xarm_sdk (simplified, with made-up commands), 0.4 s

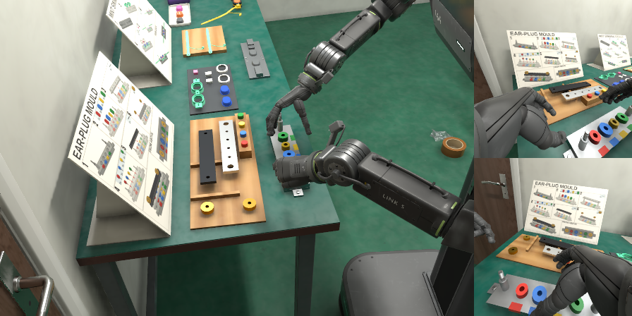R 408 -127 94, 4 54 -84, 100 -7 0, 81, tips 13 -10 103, 18 88 104, 3 82 106, -11 79 104, -24 73 91. L 420 31 113, -2 -65 -76, -100 2 1, 18, tips 12 -18 104, 13 -61 106, 5 -36 62, -9 -34 55, -18 -33 50. Base. Camera 494 777 812, 4 -75 -66, -100 1 -7
right.set_servo_cartesian([407.6, -126.8, 93.9, 179.8, -32.8, 86.3])
right.set_gripper_position(850)
right.move_thumb(12.6, -10.3, 103.3)
right.move_index(17.6, 88.3, 104.2)
right.move_middle(3.2, 82.0, 106.2)
right.move_ring(-11.2, 78.6, 104.0)
right.move_little(-23.8, 73.3, 91.2)
left.set_servo_cartesian([419.7, 31.5, 113.5, 179.4, -40.9, -90.5])
left.set_gripper_position(193)
left.move_thumb(12.2, -17.6, 104.4)
left.move_index(12.7, -60.6, 105.5)
left.move_middle(5.5, -36.4, 62.4)
left.move_ring(-8.6, -33.5, 55.4)
left.move_little(-18.1, -32.8, 49.9)
base.move(0.0, 0.0, 0.0)

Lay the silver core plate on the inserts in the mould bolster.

right.set_servo_cartesian([413.5, -125.4, 94.2, 179.4, -31.8, 87.0])
right.set_gripper_position(753)
right.move_thumb(12.6, 0.3, 104.1)
right.move_index(17.8, 77.7, 105.1)
right.move_middle(3.1, 81.6, 104.7)
right.move_ring(-10.4, 80.2, 101.8)
right.move_little(-23.1, 75.6, 91.7)
left.set_servo_cartesian([419.5, 31.4, 113.6, 179.4, -40.9, -90.5])
left.set_gripper_position(194)
left.move_thumb(12.3, -17.0, 104.5)
left.move_index(12.7, -60.5, 105.5)
left.move_middle(5.5, -36.4, 62.6)
left.move_ring(-8.7, -33.5, 54.9)
left.move_little(-17.8, -32.9, 49.5)
